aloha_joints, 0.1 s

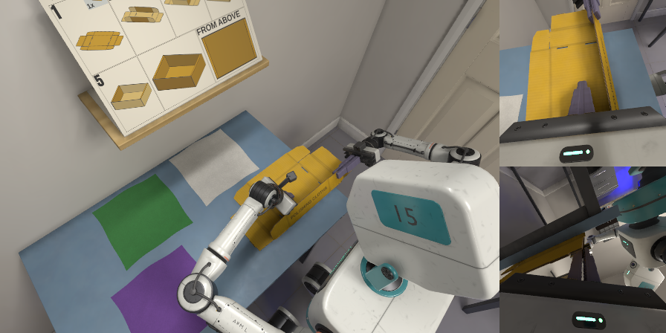R joints -47 82 21 91 -4 87 96, 326 -321 41, 10 100 1, -84 7 54, 5. L joints 86 16 -83 99 -85 62 -14, 398 -137 19, -5 -58 -81, -100 9 -1, 0. Torso joints 188. Base. Camera 183 332 969, 36 -41 -84, -73 -69 2
[1.503, 0.273, -1.442, 1.722, -1.480, 1.082, -0.244, 0.00, -0.825, 1.432, 0.360, 1.589, -0.075, 1.522, 1.679, 0.04, 0.188, 0.000, 0.000, 0.000]

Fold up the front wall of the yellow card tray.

[1.499, 0.268, -1.452, 1.715, -1.490, 1.082, -0.244, 0.00, -0.839, 1.477, 0.327, 1.570, -0.031, 1.513, 1.765, 0.05, 0.188, 0.000, 0.000, 0.000]
